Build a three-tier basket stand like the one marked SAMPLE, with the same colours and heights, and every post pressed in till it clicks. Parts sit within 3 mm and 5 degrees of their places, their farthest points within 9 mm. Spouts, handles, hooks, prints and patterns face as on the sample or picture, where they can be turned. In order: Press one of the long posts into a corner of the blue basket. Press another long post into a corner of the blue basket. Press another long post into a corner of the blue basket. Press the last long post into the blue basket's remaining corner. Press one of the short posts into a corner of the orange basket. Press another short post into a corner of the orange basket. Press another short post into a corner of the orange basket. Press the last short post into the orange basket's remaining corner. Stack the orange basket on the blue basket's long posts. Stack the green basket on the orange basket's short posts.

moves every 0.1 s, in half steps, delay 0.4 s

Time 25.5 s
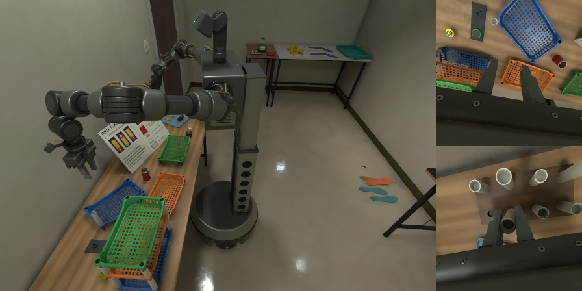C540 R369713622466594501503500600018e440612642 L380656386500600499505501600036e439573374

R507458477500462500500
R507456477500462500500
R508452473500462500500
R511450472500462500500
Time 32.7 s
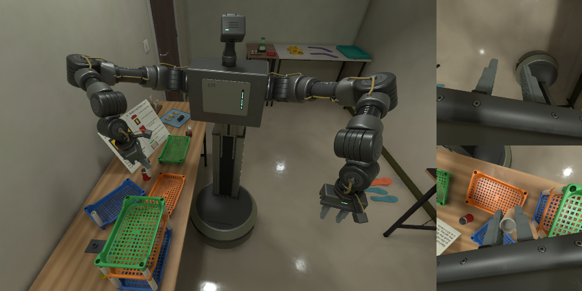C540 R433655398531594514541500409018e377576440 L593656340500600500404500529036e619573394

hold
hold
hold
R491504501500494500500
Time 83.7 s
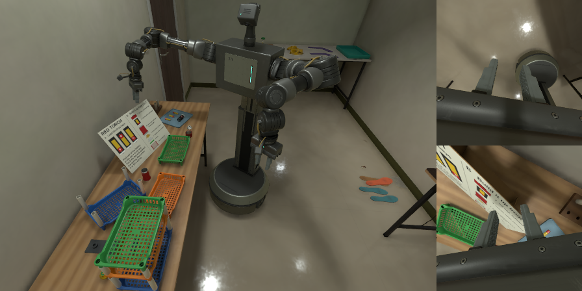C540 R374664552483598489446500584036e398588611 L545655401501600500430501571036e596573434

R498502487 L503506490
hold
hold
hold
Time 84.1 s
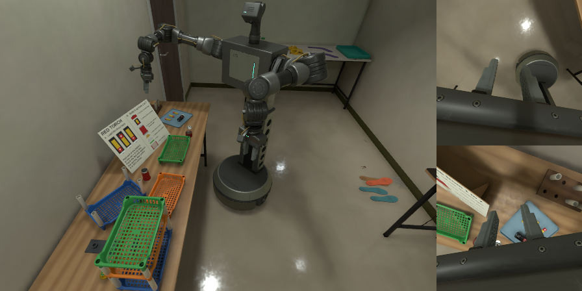C540 R381664578481598490454500589036e413588640 L536655412501600499437501578036e587573440

R502498507
hold
hold
hold
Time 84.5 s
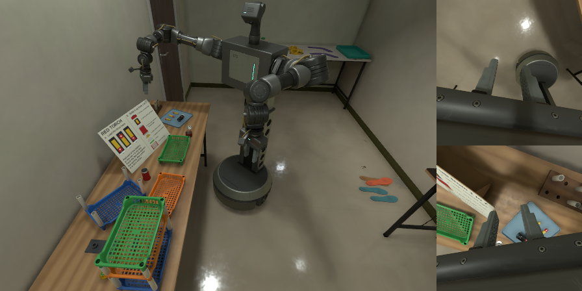C540 R380664576482598491454500589036e412587639 L536656410501600500437500578036e589573440

hold
R499502504
R494512511500504500500
R488526519500508500500e501508511
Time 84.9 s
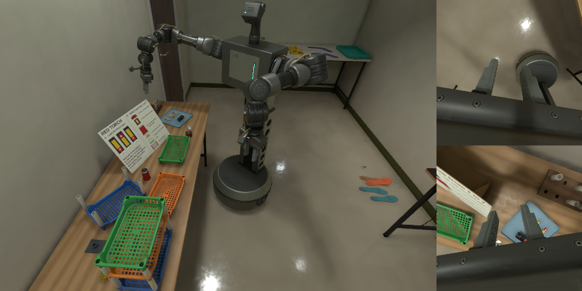C540 R380664577482598491454500589036e413587639 L536656411501600500437501578036e588573440

R479548533500514500500e501516517
R468568547500518500500
R463582557500522500500
R462586561500524500500
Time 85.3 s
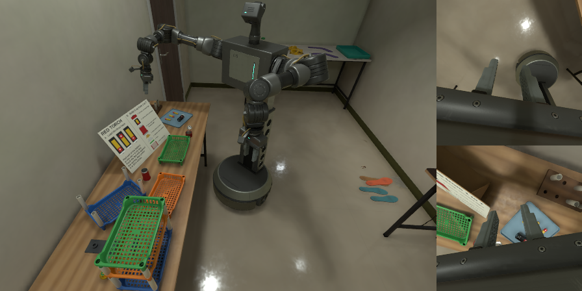C540 R379666578481598491456500590036e412588640 L536656411501600500437501578036e588573440

R459586563500526500500
R460586561499524502500
R460586561499524502500
R460586561499524502500e499552510
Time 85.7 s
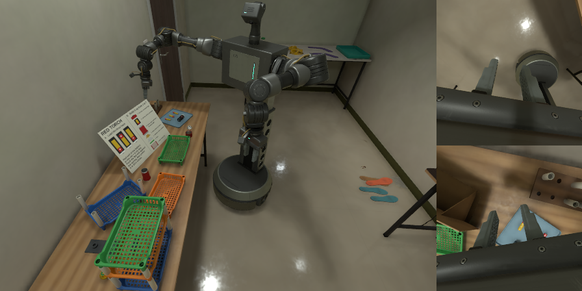C540 R373680588481598494468500595036e412594643 L536656411501600500437501578036e588573440

R462584559500524500500
R465578556500522500500
R473556540499516502500
R484536524499510502500
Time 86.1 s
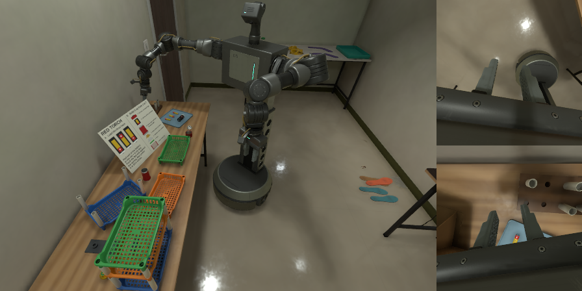C540 R364698600480598497486500599036e412603646 L536656411501600500437501578036e588573440

R493516510
R499504504
hold
hold
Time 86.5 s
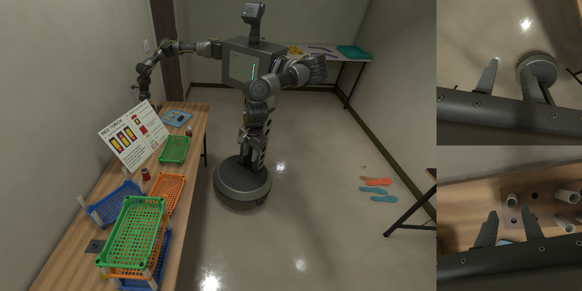C540 R358713611479598500500500600036e412612645 L536656411501600500437501578036e588573441

hold
R498512499
R494528498
R490548499
R487560500
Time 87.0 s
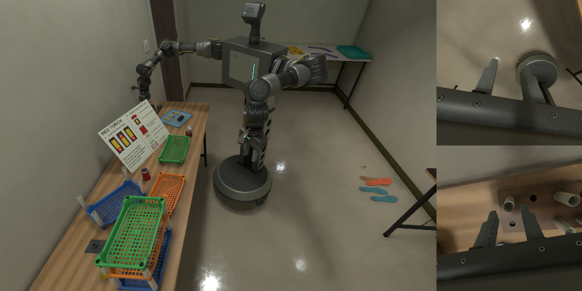C540 R357714612479598500501500600036e412613645 L536656411501600500437501578036e588573441

R489556501
R492540499
R496518499
hold
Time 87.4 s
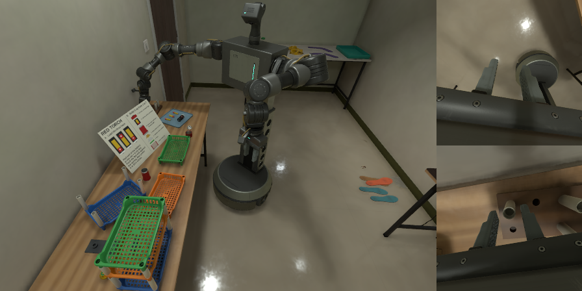C540 R356721611479598500501500600036e411616642 L536656411501600500437501578036e588573441

hold
R501500503500500500464
hold
hold
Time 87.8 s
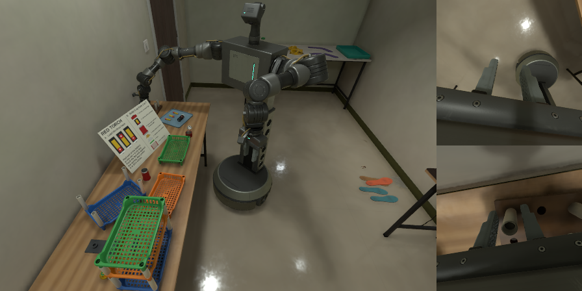C540 R354728611479598500501500600036e411622637 L536656411501600500437501578036e588573441

hold
hold
hold
R500496500
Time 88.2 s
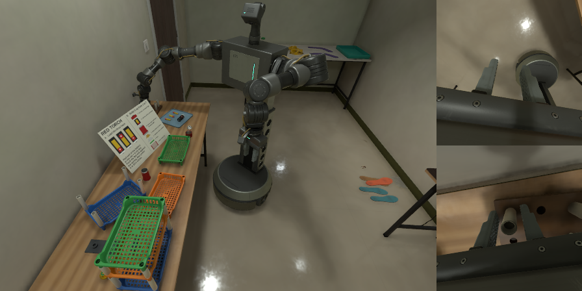C540 R354728611479598500501500600028e411622637 L536656411501600500437501578036e588573441

R500484500
R500468500e498474508
R501444498
R502424494
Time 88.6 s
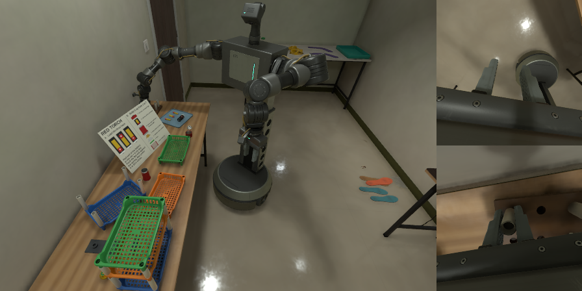C540 R354728611479598500501500600018e411622637 L536656411501600500437501578036e588573440

R502406486
R504394474
R505392466
R505394458e499448491
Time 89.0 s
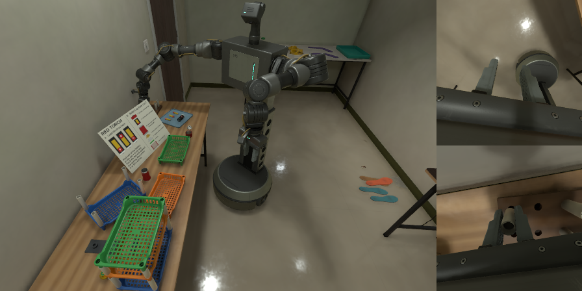C540 R354720611479598500501500600018e411617639 L536656411501600500437501578036e588573440

R505398451e497450482
R506400447e497452476
R507402446e496452465
R507400446e498450461
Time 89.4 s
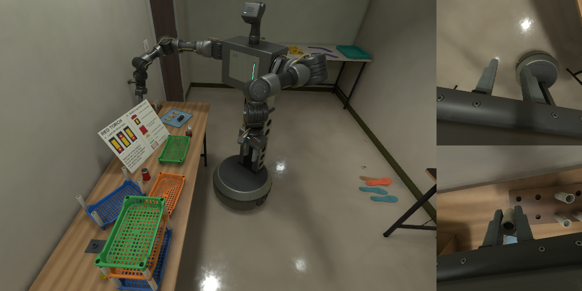C540 R355698606479598500501500600018e411608644 L536656411501600500437501578036e588573440

R507400444e501440456
R509400446e503434451
R509408446e508432448
R507420446e508444448
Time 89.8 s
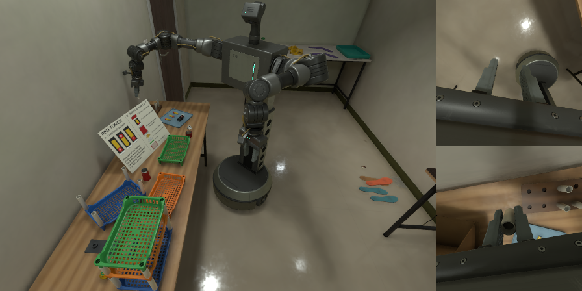C540 R356677595479598500500500600018e411597639 L536656411501600500437501578036e588573440

R504456459e504470459
R502494473
hold
hold
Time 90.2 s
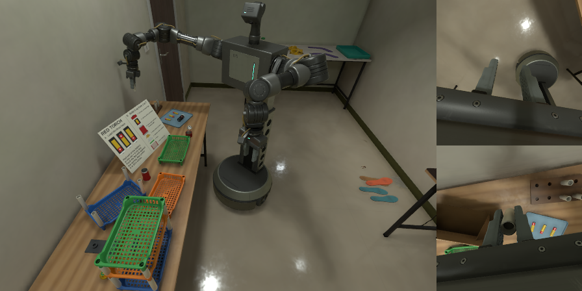C540 R358657583479598500501500600018e411584630 L536656411501600500437501578036e588573440

hold
hold
R503500499
B500500502
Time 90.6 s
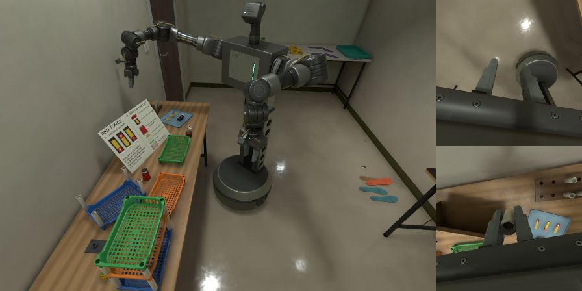C540 R358655579479598500501500600018e412581624 L536656411501600500437501578036e588573440

B502500509
B504500519
B506500528
R502498492 L504502495 B508500536
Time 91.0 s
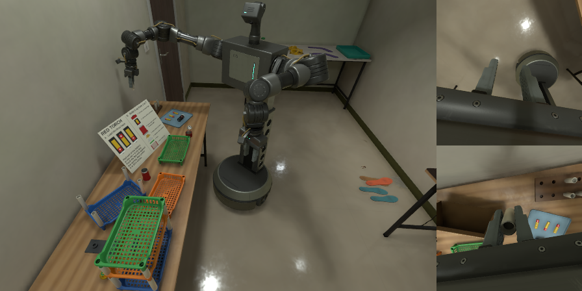C540 R358655579479598500501500600018e412581624 L536656411501600500437501578036e588573440

L506502495 B510500543
B512501551
B513501557
R501500498 L502500501 B514501562
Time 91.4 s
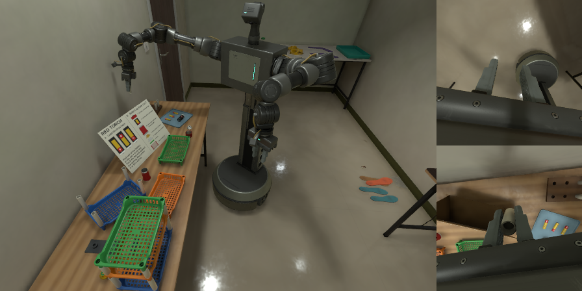C540 R358655562479598498493500600018e409581614 L548655408501600500432501573036e596573441

B515501567
R503498499 B516501574
B516501575
B517501576
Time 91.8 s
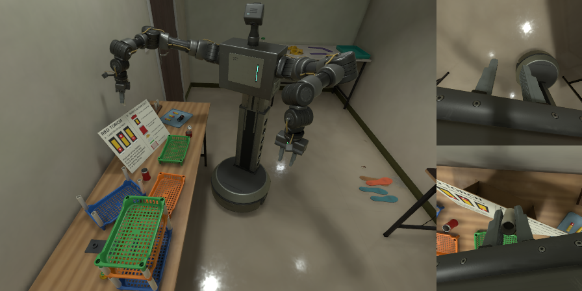C540 R362655522480598495476500597018e403581583 L576656403501600500420501560036e616573444

R502498501 B517501576
B516501573
B515501571
B514501569
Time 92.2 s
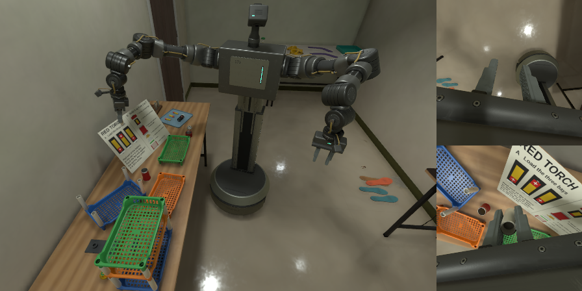C540 R378655471482598490454500589018e403581541 L614656406501600500408501540036e643573455

B513501564
B512501558
B511501551
R497500503 B509501543
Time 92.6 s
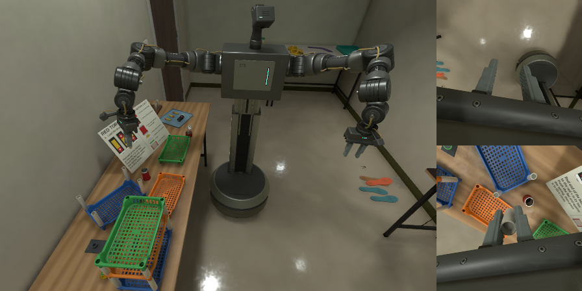C540 R405655425484598487435500576018e414581499 L649656416501600500402501517036e666573471

L496498501 B507501535
B505501526
R497498503 B503501516
R495500503 L496498499 B500501508
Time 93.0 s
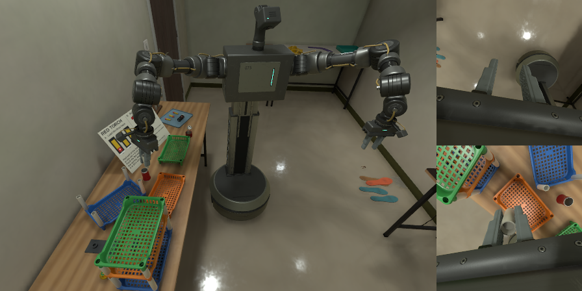C540 R431655397486598484423500564018e428581470 L673656429500600500400500501036e682573487

R495500503
hold
hold
hold
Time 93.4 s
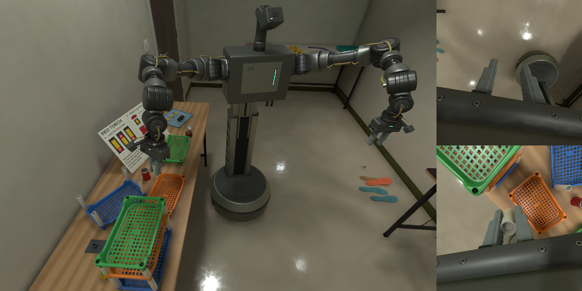C540 R442655388487598483419500559018e436581458 L681656435500600500400500494036e687573494

hold
hold
hold
R497502501 B500500500
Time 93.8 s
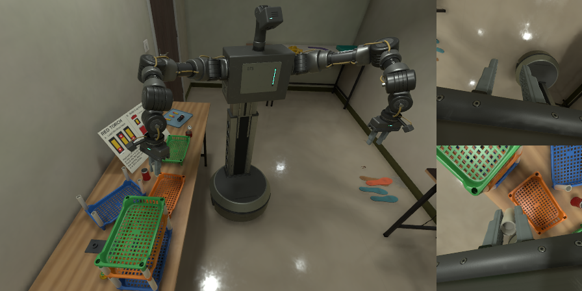C540 R441655388488598483419500558018e436581458 L681655435501600500400501494036e687573495

R500512500500496500500
R503528499500490500500
R504554499500482500500
R503576499500476500500
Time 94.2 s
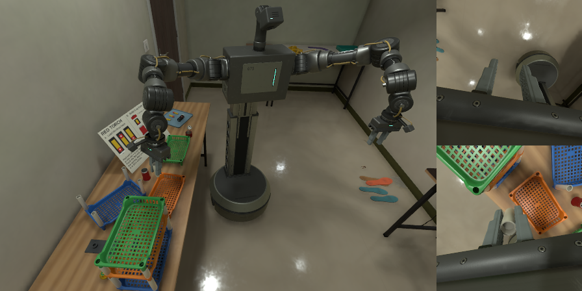C540 R442655388488598483419500558018e436581458 L681656436501600500400501494036e687573495

R503592499500470500500
R503600499498466499500
R504602499498464499500e490544499
R504602499500466500500
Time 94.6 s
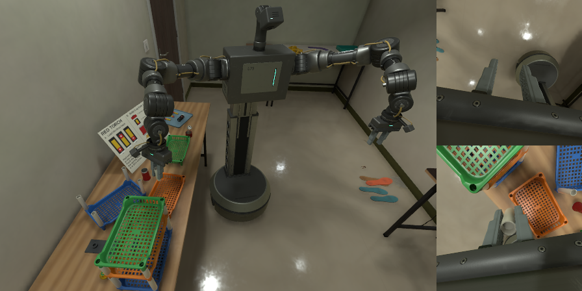C540 R443663388489598482414500551018e435584457 L682656436501600500400501494036e687573495

R507602498500466500500
R507602498498466499500
R504598499499466497500e504562495
R503584499499470497500
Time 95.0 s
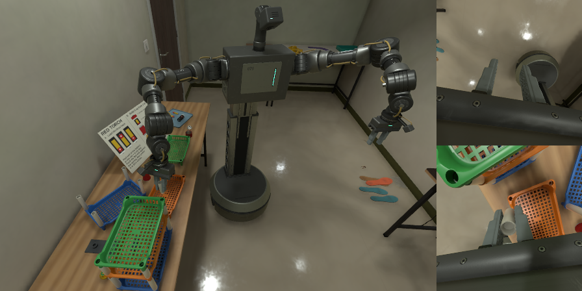C540 R443684387494598480404500529018e432594457 L681656436501600500400501494036e687573495

R502562501500478500500
R504540501500486500500
R502518501
hold
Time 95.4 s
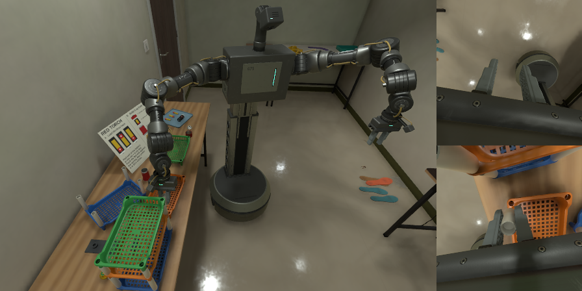C540 R444705387499598480400500505018e433606455 L682656436501600500400501494036e687573495

R500500500
hold
hold
R500510500499500502500
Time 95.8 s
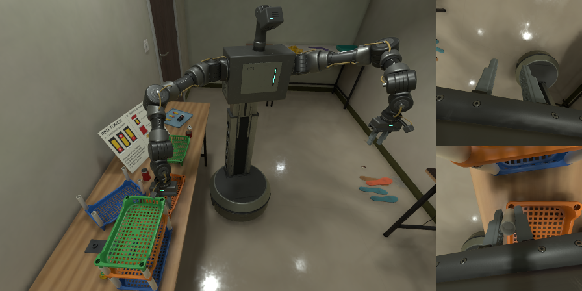C540 R444712387501598479400501496018e435612454 L682656436501600500400501494036e687573495

R500522500
R500530500
R500532500
R500528500
R500520500
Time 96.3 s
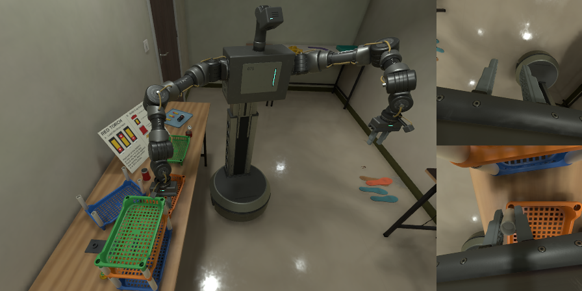C540 R444713387501598479400500496018e435612454 L681656436501600500400501494036e687573495

R500516500
R500516500
R500518500
R500520500
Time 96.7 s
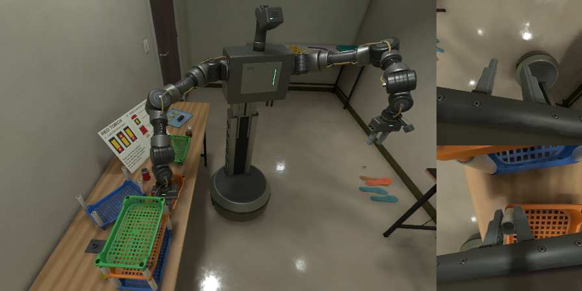C540 R444719387500598479400500496018e437616453 L681656436501600500400501494036e687573495

R500524500
R499532497
R499534497
hold
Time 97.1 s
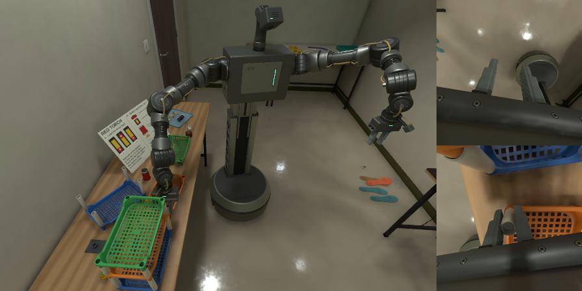C540 R444722387501598479400500496018e438619452 L682656436501600500400501494036e687573495

hold
hold
hold
R498518499500500500500
